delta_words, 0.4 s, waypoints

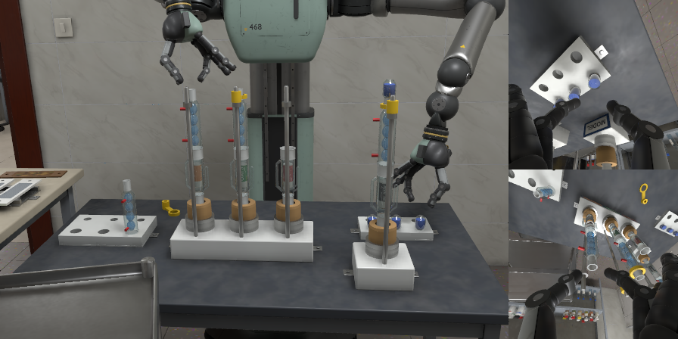R -153 183 1290, 14 94 -31, 94 -3 35, 32, tips 0 -26 145, 23 97 133, 0 24 147, -23 97 134. L 405 504 1305, -20 96 -17, 64 0 -77, 39, tips 0 30 145, 23 -102 130, 0 -27 147, -23 -103 129. Base. Camera 611, -1 31 95, 100 3 0

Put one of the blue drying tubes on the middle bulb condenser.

R left 46 down 114 away 102 tipaway 15 cw 11 tipleft 4 open 2t500499500i500506496m500500500r500505495 L right 3 down 20 away 1 cw 1 open 1t500500500i500498499m500500500r500500500 B500500500
